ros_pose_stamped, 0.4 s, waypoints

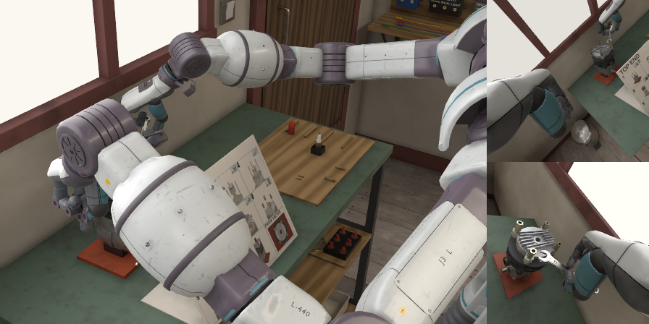R 837 -47 267, 7 -7 -99, 92 40 4, 0, tips 25 44 134, 27 70 135, 9 54 87. L 678 474 401, 0 0 -100, -87 50 0, 0, tips 29 -55 100, 26 -61 154, 8 -55 93. Base. Camera 178 1207 1038, 25 -82 -51, -95 -31 3
right_pose: {position: {x: 0.8366, y: -0.0472, z: 0.2669}, orientation: {x: 0.549, y: 0.834, z: -0.009, w: 0.051}}
right_gripper: {position: 0.0000}
right_thumb: {thumb_x: 0.0245, thumb_y: 0.0440, thumb_z: 0.1335}
right_index: {index_x: 0.0272, index_y: 0.0700, index_z: 0.1353}
right_middle: {middle_x: 0.0089, middle_y: 0.0544, middle_z: 0.0872}
left_pose: {position: {x: 0.6779, y: 0.4739, z: 0.4007}, orientation: {x: -0.501, y: 0.866, z: 0.001, w: 0.001}}
left_gripper: {position: 0.0000}
left_thumb: {thumb_x: 0.0294, thumb_y: -0.0549, thumb_z: 0.0997}
left_index: {index_x: 0.0260, index_y: -0.0605, index_z: 0.1540}
left_middle: {middle_x: 0.0083, middle_y: -0.0548, middle_z: 0.0930}
base: {forward: 0.0000, left: 0.0000, turn_left: 0.000}

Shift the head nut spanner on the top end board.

right_pose: {position: {x: 0.8325, y: -0.0411, z: 0.2642}, orientation: {x: 0.541, y: 0.840, z: -0.010, w: 0.043}}
right_thumb: {thumb_x: 0.0249, thumb_y: 0.0482, thumb_z: 0.1316}
right_index: {index_x: 0.0275, index_y: 0.0666, index_z: 0.1334}
right_middle: {middle_x: 0.0089, middle_y: 0.0545, middle_z: 0.0865}
left_pose: {position: {x: 0.6778, y: 0.4741, z: 0.4011}, orientation: {x: -0.501, y: 0.866, z: 0.001, w: 0.001}}
left_thumb: {thumb_x: 0.0296, thumb_y: -0.0554, thumb_z: 0.0998}
left_index: {index_x: 0.0257, index_y: -0.0598, index_z: 0.1540}
left_middle: {middle_x: 0.0083, middle_y: -0.0548, middle_z: 0.0929}
